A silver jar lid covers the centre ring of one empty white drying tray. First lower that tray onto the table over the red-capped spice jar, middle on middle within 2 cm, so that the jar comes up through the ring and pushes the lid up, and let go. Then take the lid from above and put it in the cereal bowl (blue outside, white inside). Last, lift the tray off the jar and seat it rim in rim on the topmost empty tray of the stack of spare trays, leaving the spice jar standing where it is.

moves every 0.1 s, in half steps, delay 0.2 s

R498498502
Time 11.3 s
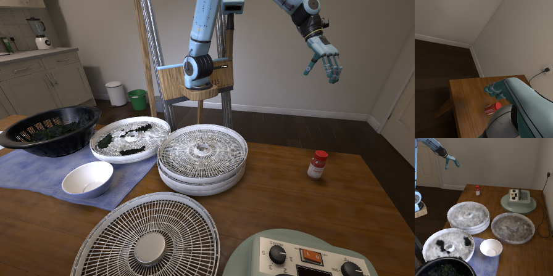C533 R604553438500600501551500414096t515488623i521606624m504606625r487607622l472604602e508454486

hold
Ri501500500r500489501l500498501
Ri502500500m501500500r500458494l502476507
Ri502500500m502500500r502437467l506446496
Rm502500500r503451448l507440468
Rl505463455
Rl501490466
Rl500500486
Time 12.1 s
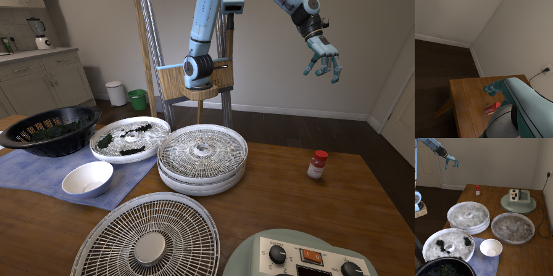C533 R604553439500600501551500414096t515488623i523605624m506606625r489542589l477548596e508454487

Rr500500498l500502495
R494500496500502500500r500501496l500501497
R483502491500506500500i500499501
R462506477500514500500t500502501i500498501m500499500r500500497
R437512465502522500500t500507502i500494502m500496501r500500497l501500498
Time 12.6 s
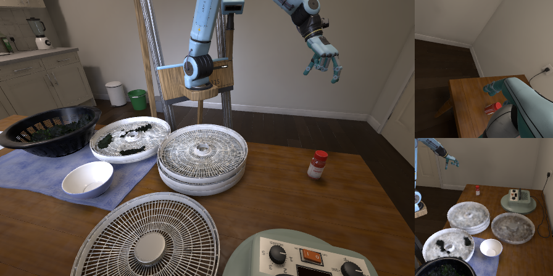C533 R604554438500600501551500414096t515488623i523606624m506606625r490540569l478539561e508454486

R414516448502530502500t500503501i501499501m500497500r500500499l501500500
R395520438502538502500t500502501m500501500
R382522428502542502500t500501500i500499500m500498500r500500501
R376526427502544502500t500503501i500501500m500499500
R374524425502546502500t500514503i500497501m500492501r500500499l500500498
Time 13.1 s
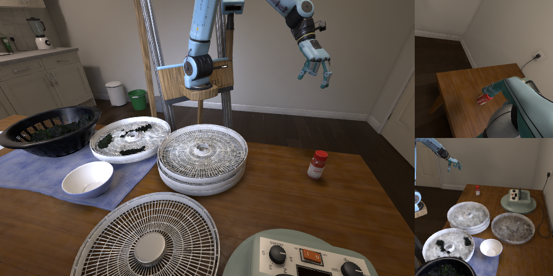C533 R592556431500600502537502407096t515492624i524601626m506604626r490540565l479539560e504453488

R376524425502546502500t500502500i500502499m500499500r499500500l500500499
R376526425504546500500t500500499i500500499m500497499
R374526425504546500500i500501499m500498499r500500501l500500501
R374526427504546500500t500500499m500496500
R374526427502544502500i500504498m500497500
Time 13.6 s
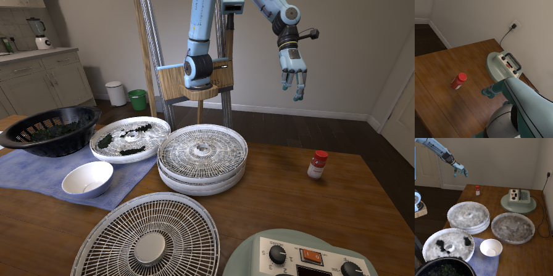C533 R568561416500600504507504400085t515498625i523597627m506600626r490540566l479539559e500453487

R374526425502544502500t500503500i500501498m500496500
R374526425502546500500t500509501i500504499m500496500r500500499l500500499
R374524425502546500500t500522501i500496501m500490500r500500497l500500497
R376524427502546500500t500500499i501504499m500498500r500500501l501500500
R374526427504546500500t500496499i500499499m500499500r500500501l500500501
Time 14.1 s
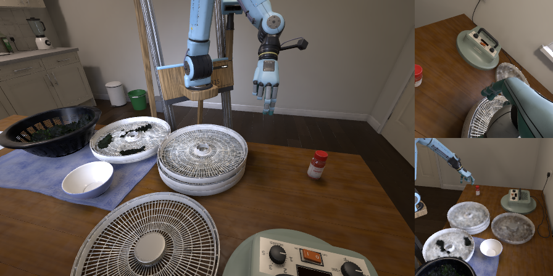C533 R543567401502600506477506403079t515501625i523596627m506594625r490540566l479539559e498453483

R374526427504546500500i500497498m500501500l500500502
R374524425502544500500t500500499m500498500
R374526425502544500500t500502500i500498498
R374526425502546498500t500503500i500497499m500497500e497522436
R374526427502546498500m500497500
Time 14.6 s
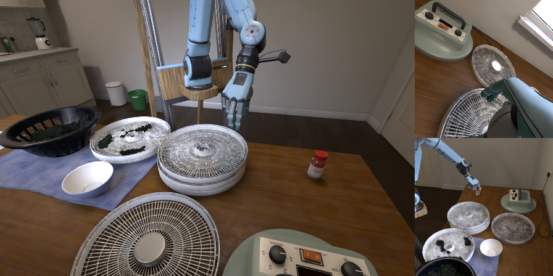C533 R519572386505600508448509415071t515505624i523592626m506589625r490540566l478539560e497456473

R374524427502546498500t500503500i500496500m500496500
R374524427502546498500i501495500
R374524427502546498500t500504500m500497500
R374526427502544498500i500496500m500497500
R374526427500544498500t500504500i500495500m500496500
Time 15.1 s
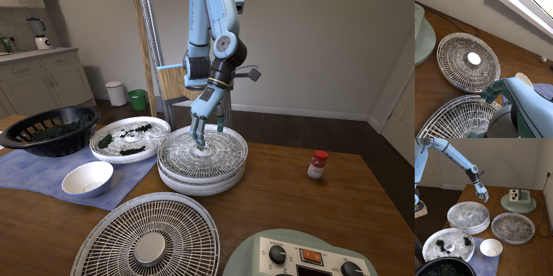C533 R495578371509599507425511435062t515509624i523587626m506584625r490540566l478539560e495461459

R374526427500544498500t500508499m500496499r500500499l501500499
R374526427500546498500t501520497i499490499m500490498r500500497l501500497e468556418
R376524427500546498500t499500500i500498500m500498500r500500501l501500500e466560416
R376524427500546498500t499498501i500499500r500500501l500500501e456566417
R374524427500546498500t499495501i500501500m500501501e436570419
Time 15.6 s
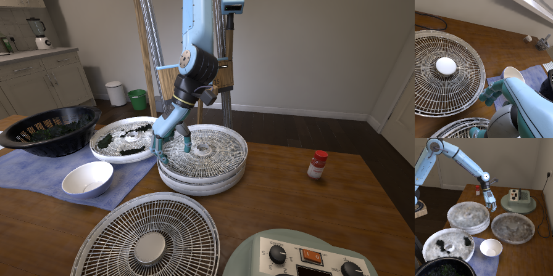C533 R470583356512599505409514461043t516520623i524579625m506577624r490540565l479539559e489470443

R374526427500546498500m501500500e416576422
R374526427500546496500t501507499i500496500m500496499r500500499l500500499e406584425
R376528429500544496500t500501500i500499500m500499500r500500501l501500500e397594429
R379532431500544496500t500501500i500496500m500497500r500500501l500500501e401604433
R385544434498542498500t500502500i500499500m500499500r500500501l500500501e403614437
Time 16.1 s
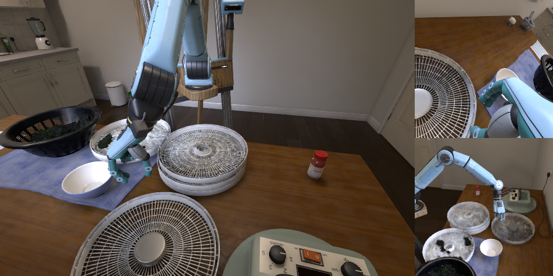C533 R446588341515599502402515491041t515520624i523576625m506576625r490540566l479539559e476484427

R393558440498538498500t501515497i500493499m500494498r500500498l500500498e415624438
R410574453498532498500t500501500i500498500m500498500r500500499l500500499
R433586467498524498500t500501500i500499500
R458582481498516498500t499493502i500501501m500500502r500500501l500500501
R479568490
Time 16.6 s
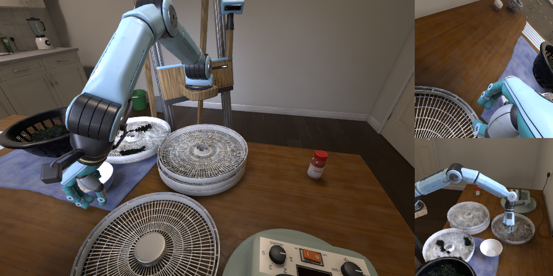C533 R424598328517598497403517518026t516530623i523570625m506571624r490540565l479539559e459506415

R492544497m500499500
Rt500499500
R500506502
R500500502
hold
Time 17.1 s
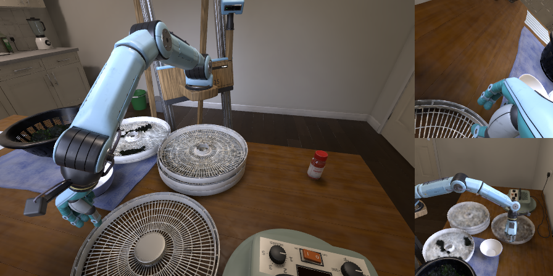C533 R419611325518598495405518524033t515523625i523571626m506571625r490540566l478539559e455518410

hold
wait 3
R502494504
hold
hold
R500494504
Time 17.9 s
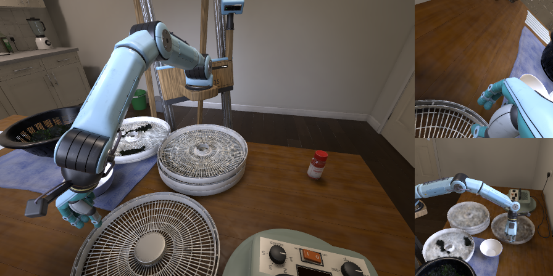C533 R419611325518598495405518524033t515523624i523571626m506571625r490540566l478539559e455518410

hold
hold
hold
R500506500
R500516498
R500530496
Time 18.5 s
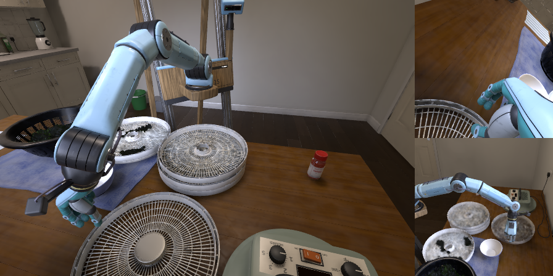C533 R419611325518598495405518524033t515523624i523571626m506571625r490540566l478539559e455518410

R500540498
R500540498
R500534500
R502522502
hold
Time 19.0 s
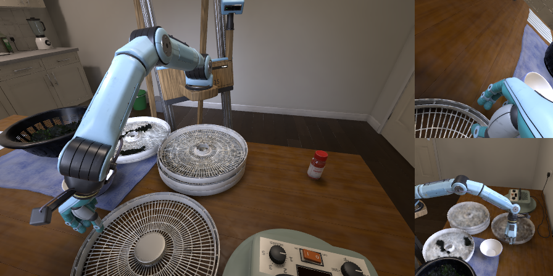C533 R418617324518598496405518524033t515523624i523571626m506571625r490540566l478539559e454522409

hold
hold
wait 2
R500502502
R500506502
R500510502
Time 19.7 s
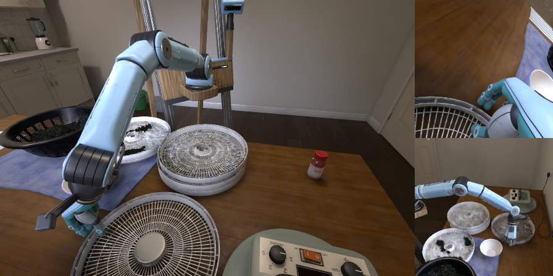C533 R419620324518598495405518524033t515523624i523571626m506571625r490540566l478539559e454524408

R500512502
R500512502
R500514502
R500512502
R500496502
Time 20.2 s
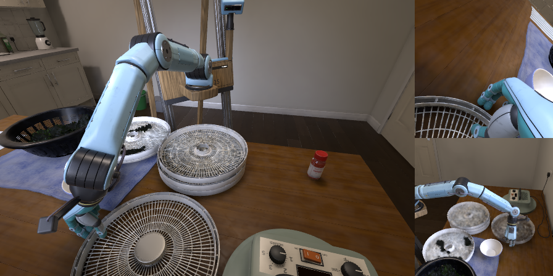C533 R419622324518598495405518524033t515523624i523571626m506571625r490540566l478539559e454525408

hold
Ri501501500
Ri501501500
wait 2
R502498502t500501500i500499500
Rt500504500i500496500m500496500
R502500502t500505500i500495500m500495500
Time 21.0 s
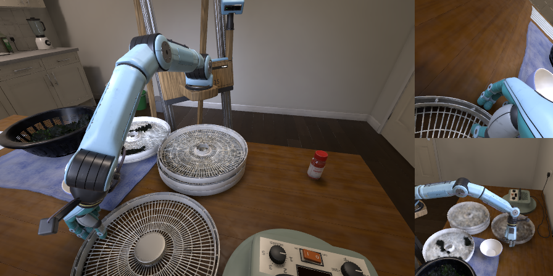C533 R418623324518598495405518524033t515523624i524571625m506571625r490540566l478539559e454526407

Rt500505500i500495500m500495500
R502500502t500505500i500495500m500495500
Rt500504500i500495500m500495500
R502500502t500504500i500495500m500495500
Rt500504500i500495500m500495500
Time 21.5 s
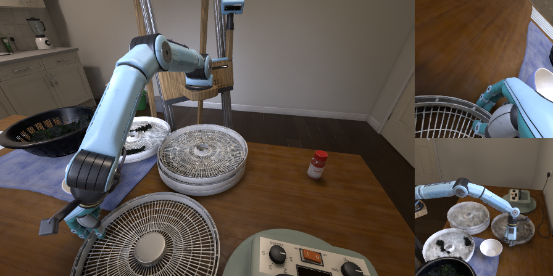C533 R419623324518598495405518524019t515530624i524564625m506564625r490540566l478539559e454526407

Rt500505500m500499500
Rt500506500i499500500
Rt500508499m500501499
Rt500509499
Rt500509499
Rt501509499
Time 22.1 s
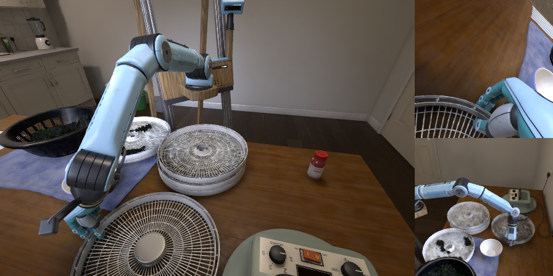C533 R419623324518598495405519524014t515532625i524562626m506562626r490540566l478539559e454526407

Rt501511496i500494498m500497499
Rt503527488i498486495m499489495r500501498l501500498
Rt506540477i497478491m499482491r500500497
R500502504t507541474i496477489m499480489r500500497l501500497
Rt506540475m499481490r500500497
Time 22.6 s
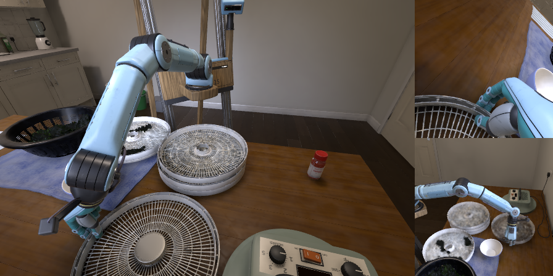C533 R419623324518598495405519524006t515540624i524561625m506561625r490540565l479539559e454526407

Rr500500497l501500498
Ri498477490r500500497l500500498
Rr500500497l500500498
hold
Rr500501497l500501498
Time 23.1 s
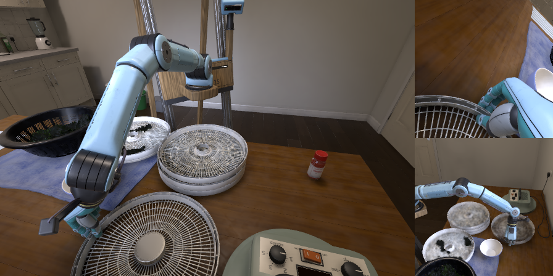C533 R419623324518598495405518524003t513541623i523560625m503560624r491540561l479539555e454526407

hold
R500498502500500498500
R500494504499500492500i489478490r499501499l500501499
R498486504497498484500
R496476504494498476500e450484524
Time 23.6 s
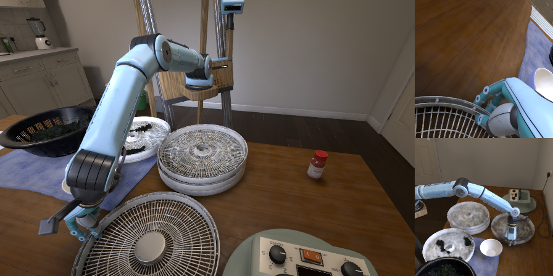C533 R419623324518598495405518525003t515540624i531558625m503559624r491541557l479540552e454526407

R492466505492500471500t509540475i496477489r500501499l500501499e434482531
R492460505492500469500e424488534
R492452505492500471500e430486535
R494440502492500475500
R496420502495500482500
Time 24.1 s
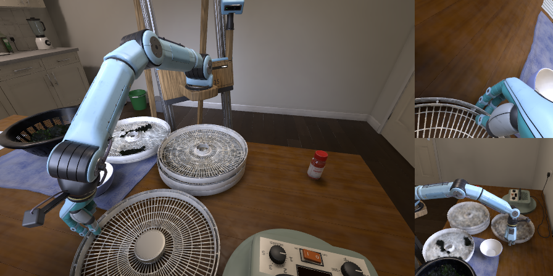C533 R418620324531595492408532524004t514540624i525559625m503558623r490542556l478542551e445524411

R498402502497500488500
R500390502e486462523
R500382502e488462523
R500380504e494460523
R506382506e503458520
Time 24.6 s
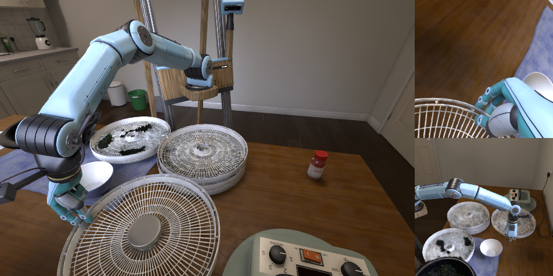C533 R418605324541590490412543522004t515539624i525558625m503558623r490542556l478542551e439518416

R521388510500496498500t506542474i494477489m502485493r500501500e512450521
R541400515500494498500
R568420523500490498500
R592442529500488498500
R615462536498484498500
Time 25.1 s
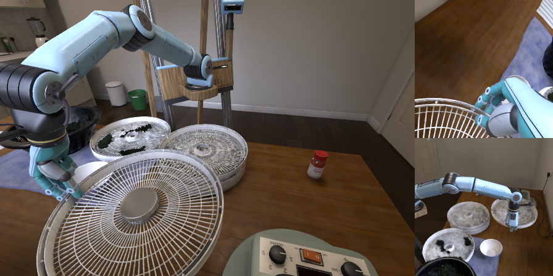C533 R420583325542590490412543521004t514539624i526558625m503558623r490543556l478542551e440508421

R629474541500482498500i493477488m502484492
R636482544500482498500
R638484544500482496500
R638486544500482496500e546444527
R640486544500482498500m501485493
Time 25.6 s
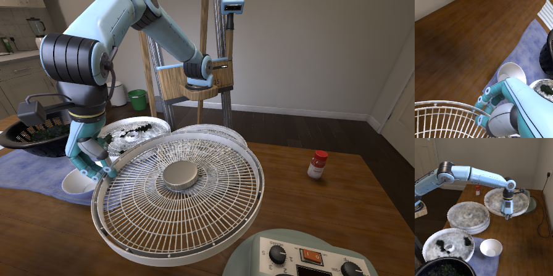C533 R442576331542590494410543512004t514539624i525557625m504558623r490543556l478542551e446494427

R642486546500482498500
R640486546500482498500
R640486546500480498500
R640486544500480498500
R640488544500480496500
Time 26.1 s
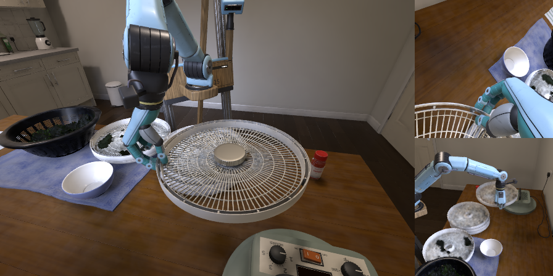C533 R469574340543590499410543502004t514539624i525557624m506559623r490543556l478542551e456484432

R640486544502482496500
R640488544502482498500t508543473i494477488m500485493
R640486544502482498500
R640486546500482498500m499486494
R640486546500482498500i496477489m498487495
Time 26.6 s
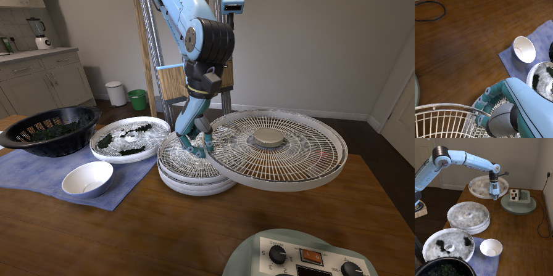C533 R497572348543590505410543490004t513539624i525557624m506559623r490543556l478542551e466479434

R640486546500482496500e558492502
R640488544502480496500
R638486544502482496500t511542473i497478489m498485494
R633488542502482496500
R621488539502484496500
